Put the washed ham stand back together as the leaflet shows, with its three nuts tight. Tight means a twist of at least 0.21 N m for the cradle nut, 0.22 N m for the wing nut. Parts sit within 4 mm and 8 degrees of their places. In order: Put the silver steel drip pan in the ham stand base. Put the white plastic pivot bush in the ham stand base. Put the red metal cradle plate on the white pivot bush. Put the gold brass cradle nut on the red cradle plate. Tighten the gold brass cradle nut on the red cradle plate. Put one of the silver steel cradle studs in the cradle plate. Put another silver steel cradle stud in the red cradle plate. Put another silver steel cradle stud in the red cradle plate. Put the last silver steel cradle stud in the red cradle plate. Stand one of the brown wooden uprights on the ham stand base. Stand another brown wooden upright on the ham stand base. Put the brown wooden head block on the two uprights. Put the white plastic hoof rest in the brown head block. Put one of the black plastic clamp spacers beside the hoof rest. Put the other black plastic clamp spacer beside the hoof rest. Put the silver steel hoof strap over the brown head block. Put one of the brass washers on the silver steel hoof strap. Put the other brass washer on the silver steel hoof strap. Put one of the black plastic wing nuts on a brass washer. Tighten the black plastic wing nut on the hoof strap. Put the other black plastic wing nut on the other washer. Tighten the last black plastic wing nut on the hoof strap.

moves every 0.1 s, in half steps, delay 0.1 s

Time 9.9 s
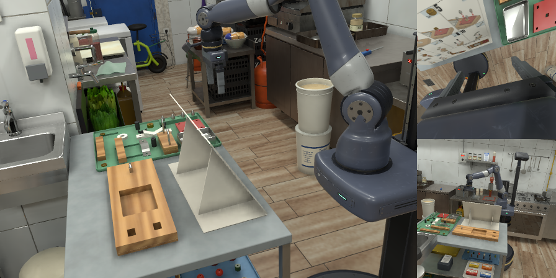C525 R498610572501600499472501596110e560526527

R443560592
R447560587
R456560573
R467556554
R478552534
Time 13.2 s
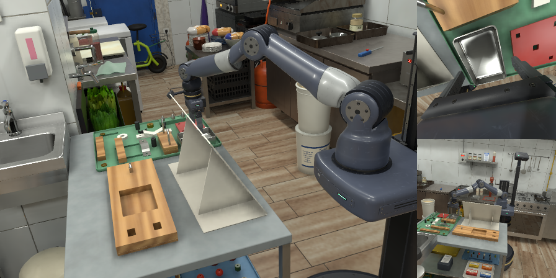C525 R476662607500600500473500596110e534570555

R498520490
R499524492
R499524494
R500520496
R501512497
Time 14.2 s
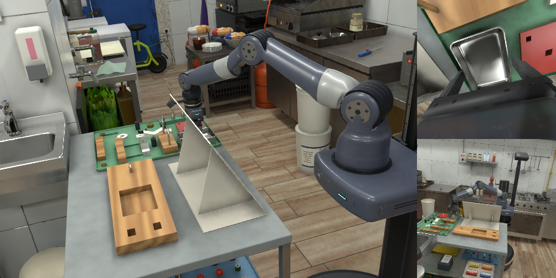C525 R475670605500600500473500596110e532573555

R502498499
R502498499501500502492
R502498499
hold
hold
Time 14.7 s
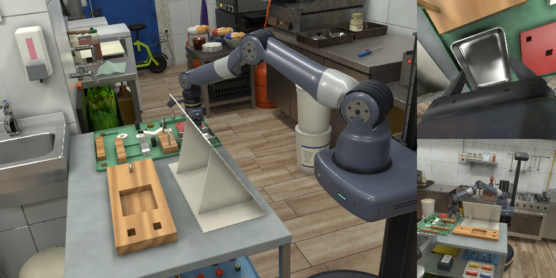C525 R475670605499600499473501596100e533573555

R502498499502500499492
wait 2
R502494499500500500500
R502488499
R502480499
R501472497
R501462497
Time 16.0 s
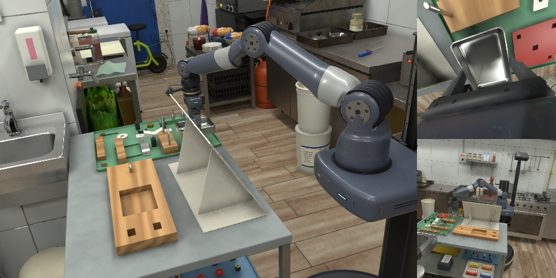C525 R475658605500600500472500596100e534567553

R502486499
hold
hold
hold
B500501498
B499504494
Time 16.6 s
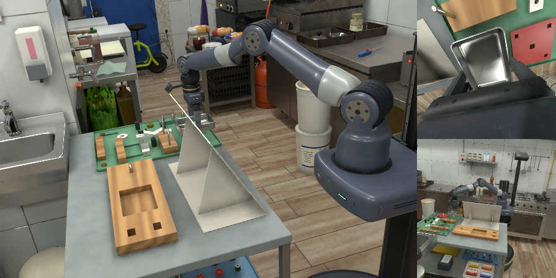C525 R475655605500600500472500596100e535566553

B499509488
B498514481
B497518474
B497523467
B497527461
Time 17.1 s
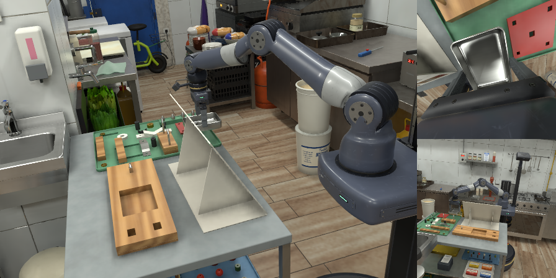C525 R484655608500600500478500598100e540565552

R501498497 B497531455
B496534450
B496539444
B495542440
B495545436
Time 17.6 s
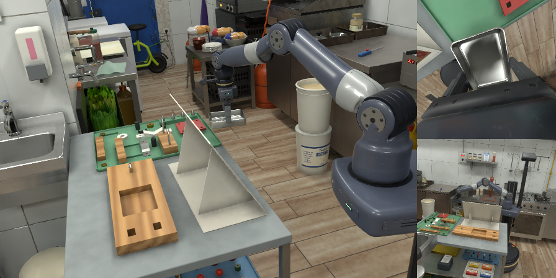C525 R507655612500600500494500600100e556566547

B496547432
B496551427
B495552425
B495555421
B495556419
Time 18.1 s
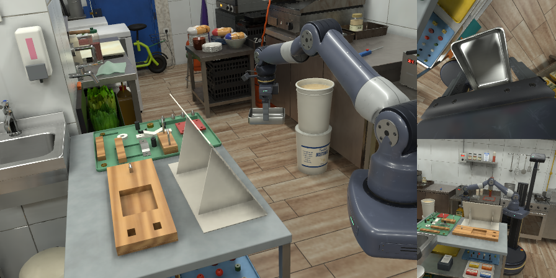C525 R551655609500600500523500597100e577566534

B495557418
B495558417
B496558418
B496558417
B495558416
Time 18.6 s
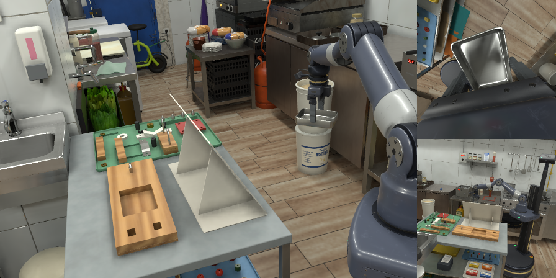C525 R595655593499600500552500586100e597566513

B495556419
B495556420
B495555422
B495552425
B496549429
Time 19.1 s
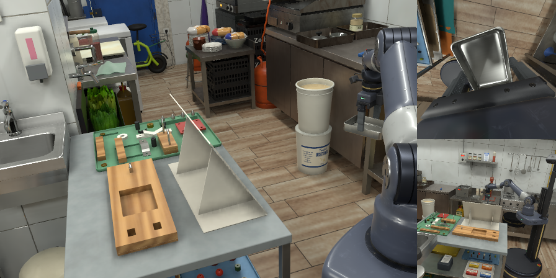C525 R632655563499600500576500565100e610566487

B496547433
B496544437
B496541441
B496537446
B496533452
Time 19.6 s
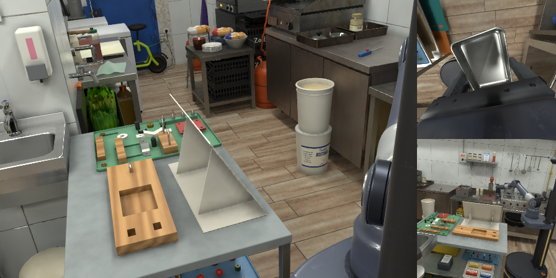C525 R654655532499600500590500544100e613566464

B496530457
B497526463
B497521470
B498516476
B498512482
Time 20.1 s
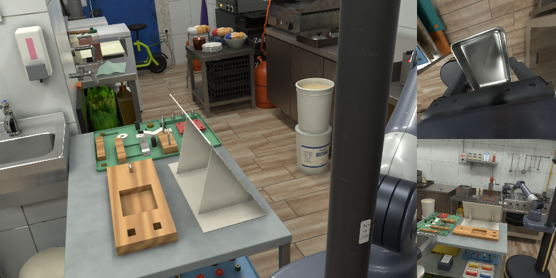C525 R663655510500600500595500530100e612566449

B499508489
hold
hold
hold
hold
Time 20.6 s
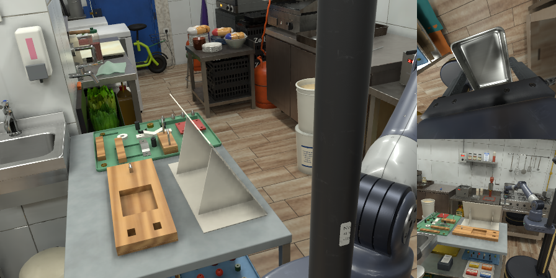C525 R665655505500600500597500526100e612566446

hold
B501503502
B505510506
B508516509
B507514507
hold
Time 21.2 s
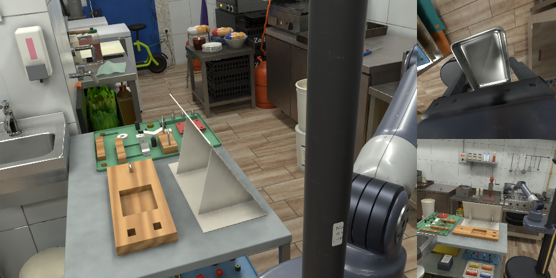C525 R661655507499600500596501527100e606565448

hold
hold
hold
hold
R484492498
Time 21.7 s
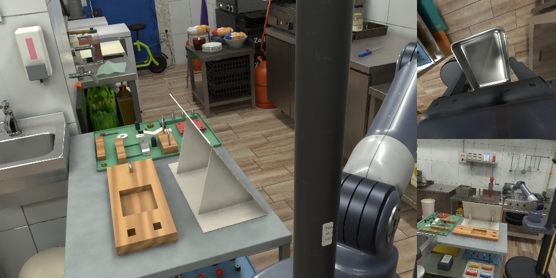C525 R656655508499600500596500528100e604566448

R468486497
R441474496
R419466495
R402458496
R388454496
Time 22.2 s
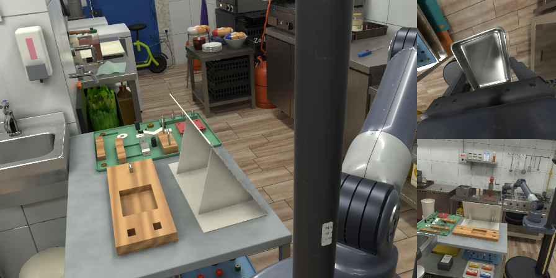C525 R645650508500600500596500528100e597556447

R381452495
R383454494
R386454495
R386454495
R384454496
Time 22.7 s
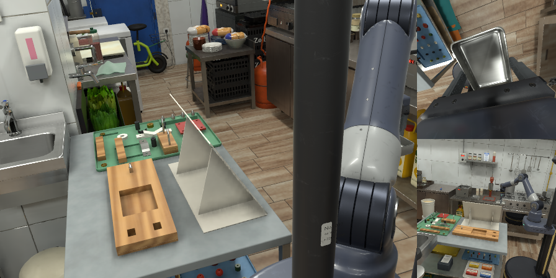C525 R613638507500600501596500528100e579538441

R381452495
R382452496
R384454496
R386454495
R386454495
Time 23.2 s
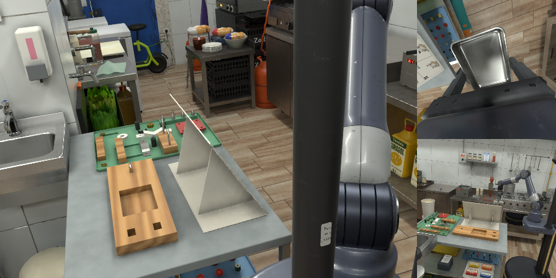C525 R581625506500600500596500528100e562528433

R385452497
R382452496
R384452496501502502500
R386454497
R386454497
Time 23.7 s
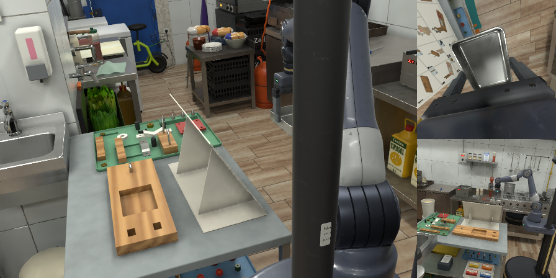C525 R549613505500600500596500527100e550523426

R386454497
R386454497
R386454495
R386456495
R386460495
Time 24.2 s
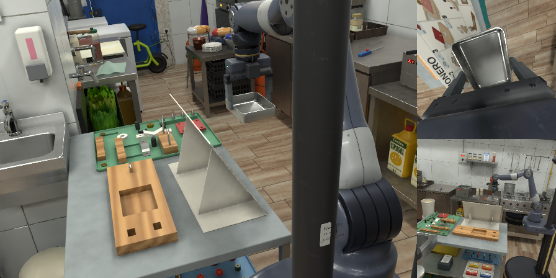C525 R516600505500600500596500527100e539523425

R384468496
R379474495
R382486496
R382496496
R384510496
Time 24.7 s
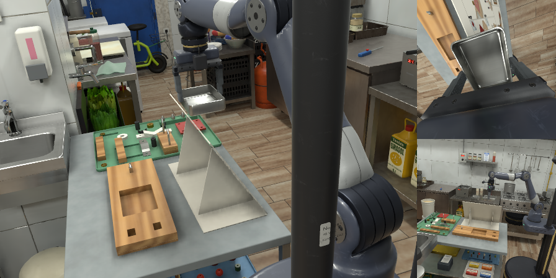C525 R483593504500600500596500527100e525530430

R390524495
R404546495
R417566496
R430588496
R442602498
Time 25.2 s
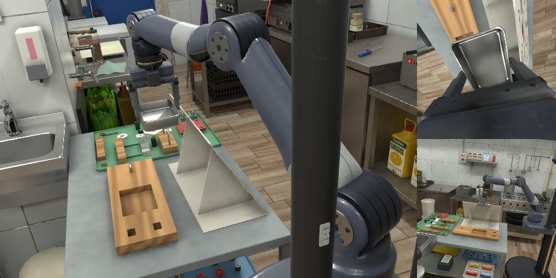C525 R454603503500600500596500527100e508543437

R451608498
R454606496500502500500
R459600497
R462592498
R469576499
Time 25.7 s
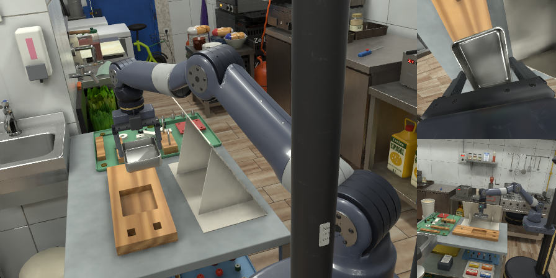C525 R439633503501600500596499526100e496559442

R475564498
R477556497
R479550498
R484542498
R488534497
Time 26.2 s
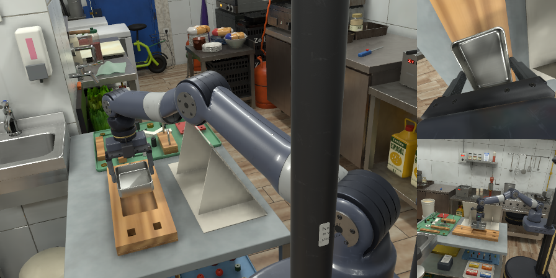C525 R432650502501600500596499526100e490572444

R490522498
R495514498
R499506498
hold
hold
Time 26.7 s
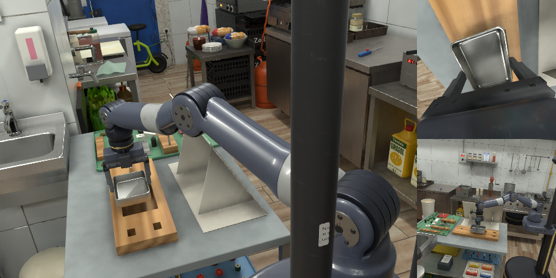C525 R429658502501600500596500526100e488577445

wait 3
R506496499
R507496501
hold
hold
R503498497
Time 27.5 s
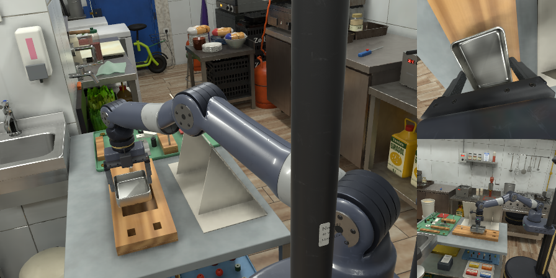C525 R429658503500600500596500526100e488577445

hold
hold
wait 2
R505500498
R508502494
R514504492501500502500
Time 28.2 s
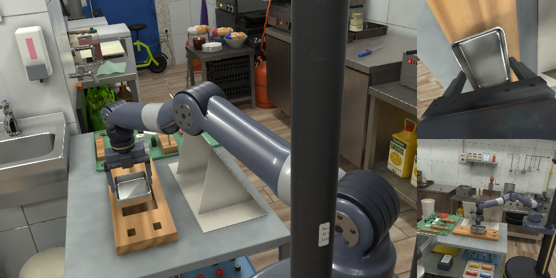C525 R429658502501600500596500526100e488576445

R516504491
R514502492
R510502493
R506500495
hold
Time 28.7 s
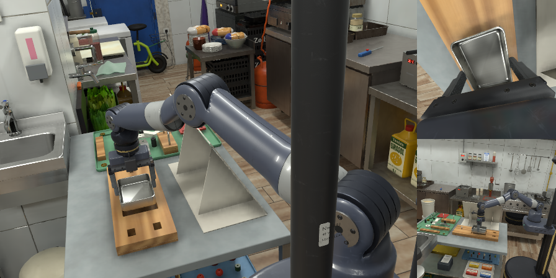C525 R432660500500600500596500526100e489572444

hold
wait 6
R502498499501498502500
R502498499502498504500
R503496501501500506500
R501496502501500508500
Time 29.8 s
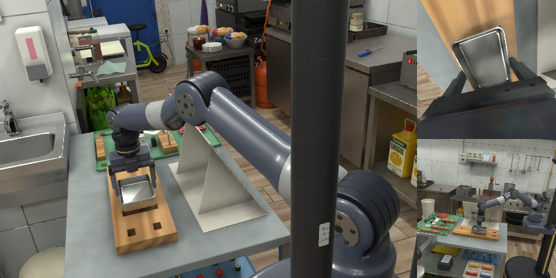C525 R432660500498600501596502527100e490571444

R500498500503500507500
R500498500502500505500
R500498500502500505500
R502502499
R504504498
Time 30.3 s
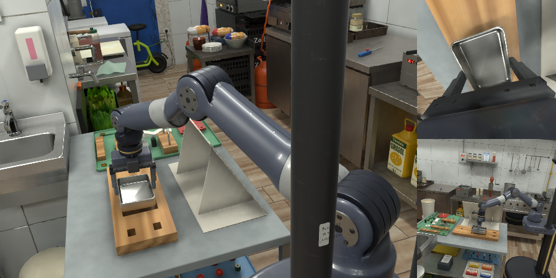C525 R432660501492600503596507527100e491568444

R504504498
R505502498
R506500495
R508498494
R508498494
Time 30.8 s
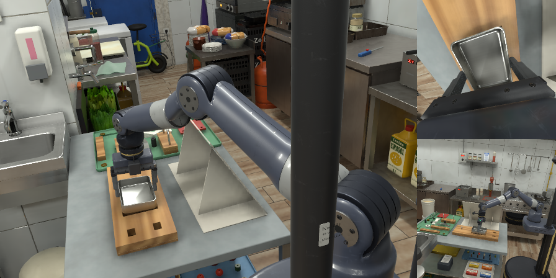C525 R432662500492600503596507527100e492567444

R507498497499500498500
R505502498498500495500
R504504498498500495500
R504506498498500495500
R504508498499498494500
